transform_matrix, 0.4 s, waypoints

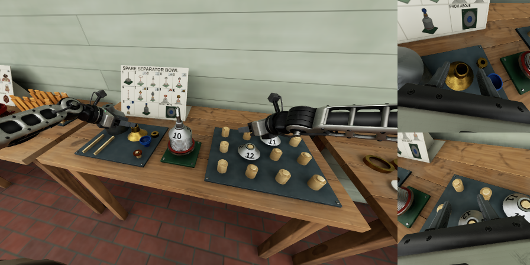R 588 -75 119, 61 45 -65, 59 -81 0, 57. L 544 458 92, 67 -35 -65, -46 -89 1, 60. Camera 123 20 445, 75 18 -63, 23 -97 0
right matrix: 0.525 0.590 0.613 0.588 0.381 -0.807 0.451 -0.075 0.761 -0.003 -0.649 0.119; gripper: 0.057
left matrix: 0.578 -0.459 0.675 0.544 -0.293 -0.888 -0.354 0.458 0.762 0.007 -0.648 0.092; gripper: 0.060

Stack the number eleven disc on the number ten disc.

right matrix: 0.522 0.588 0.618 0.665 0.378 -0.809 0.451 -0.211 0.765 -0.002 -0.644 0.088
left matrix: 0.578 -0.459 0.674 0.544 -0.293 -0.888 -0.354 0.458 0.761 0.007 -0.648 0.092
